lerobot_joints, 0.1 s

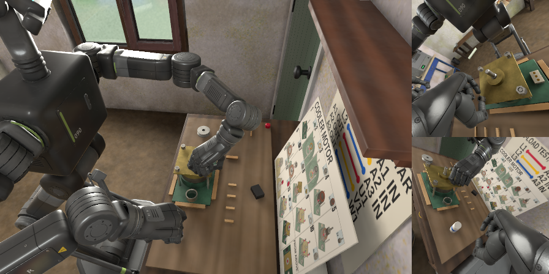R joints 119 81 -108 126 91 -58 12, 395 -275 164, 0 0 -100, 82 58 -1, 9, tips 17 30 106, 18 65 108, 6 43 74, -10 40 66, -21 39 59. L joints 89 5 -84 58 121 -97 -106, 455 -45 105, 4 -11 -99, 94 35 0, 10, tips 17 -29 107, 18 -64 108, 6 -44 72, -10 -41 63, -22 -40 56. Torso joints 291. Base. Camera 546 -530 744, -13 70 -70, 99 15 -3
{"right_j1.pos": 119.0, "right_j2.pos": 80.5, "right_j3.pos": -108.3, "right_j4.pos": 125.9, "right_j5.pos": 91.1, "right_j6.pos": -57.9, "right_j7.pos": 11.6, "right_grip.pos": 9, "right_thumb_x.pos": 16.9, "right_thumb_y.pos": 30.0, "right_thumb_z.pos": 106.1, "right_index_x.pos": 17.8, "right_index_y.pos": 64.6, "right_index_z.pos": 108.1, "right_middle_x.pos": 6.2, "right_middle_y.pos": 43.3, "right_middle_z.pos": 74.0, "right_ring_x.pos": -9.7, "right_ring_y.pos": 40.4, "right_ring_z.pos": 65.5, "right_little_x.pos": -21.5, "right_little_y.pos": 39.0, "right_little_z.pos": 59.1, "left_j1.pos": 88.5, "left_j2.pos": 4.6, "left_j3.pos": -84.0, "left_j4.pos": 57.6, "left_j5.pos": 121.2, "left_j6.pos": -96.8, "left_j7.pos": -105.9, "left_grip.pos": 10, "left_thumb_x.pos": 17.1, "left_thumb_y.pos": -29.3, "left_thumb_z.pos": 106.7, "left_index_x.pos": 18.0, "left_index_y.pos": -64.4, "left_index_z.pos": 107.7, "left_middle_x.pos": 6.3, "left_middle_y.pos": -43.8, "left_middle_z.pos": 71.9, "left_ring_x.pos": -9.7, "left_ring_y.pos": -40.7, "left_ring_z.pos": 63.5, "left_little_x.pos": -22.0, "left_little_y.pos": -39.9, "left_little_z.pos": 55.7, "t1.pos": 290.6, "forward.pos": 0.0, "left.pos": 0.0, "turn_left.pos": 0.0}

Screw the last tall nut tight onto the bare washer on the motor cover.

{"right_j1.pos": 119.2, "right_j2.pos": 80.5, "right_j3.pos": -108.2, "right_j4.pos": 125.9, "right_j5.pos": 91.2, "right_j6.pos": -58.1, "right_j7.pos": 11.7, "right_grip.pos": 9, "right_thumb_x.pos": 17.0, "right_thumb_y.pos": 29.9, "right_thumb_z.pos": 106.2, "right_index_x.pos": 18.4, "right_index_y.pos": 65.2, "right_index_z.pos": 108.1, "right_middle_x.pos": 6.2, "right_middle_y.pos": 43.3, "right_middle_z.pos": 73.6, "right_ring_x.pos": -9.7, "right_ring_y.pos": 40.4, "right_ring_z.pos": 65.4, "right_little_x.pos": -21.0, "right_little_y.pos": 39.0, "right_little_z.pos": 58.8, "left_j1.pos": 88.5, "left_j2.pos": 8.5, "left_j3.pos": -84.2, "left_j4.pos": 63.2, "left_j5.pos": 121.7, "left_j6.pos": -89.8, "left_j7.pos": -96.4, "left_grip.pos": 10, "left_thumb_x.pos": 17.1, "left_thumb_y.pos": -29.4, "left_thumb_z.pos": 106.6, "left_index_x.pos": 18.0, "left_index_y.pos": -64.5, "left_index_z.pos": 107.6, "left_middle_x.pos": 6.3, "left_middle_y.pos": -43.3, "left_middle_z.pos": 73.8, "left_ring_x.pos": -9.8, "left_ring_y.pos": -40.2, "left_ring_z.pos": 66.0, "left_little_x.pos": -21.6, "left_little_y.pos": -39.7, "left_little_z.pos": 57.6, "t1.pos": 289.5, "forward.pos": 0.0, "left.pos": -0.1, "turn_left.pos": 0.0}
